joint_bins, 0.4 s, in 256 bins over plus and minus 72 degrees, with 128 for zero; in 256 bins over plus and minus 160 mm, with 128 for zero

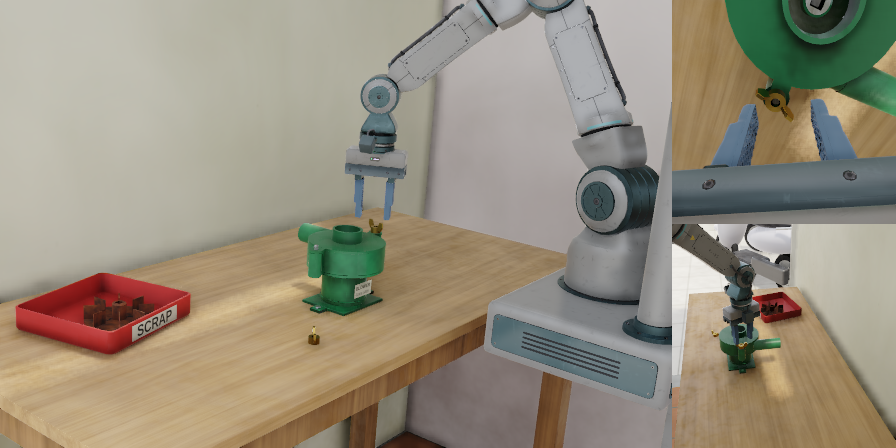R joints 15 24 36 114 -19 48 92, 490 108 159, 0 0 -100, 88 48 0, 44. Torso joints 486. Base. Camera -473 1437 574, 60 -76 -26, -77 -63 6

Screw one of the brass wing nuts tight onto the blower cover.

135 130 136 132 122 125 103 101 128 128 128 128
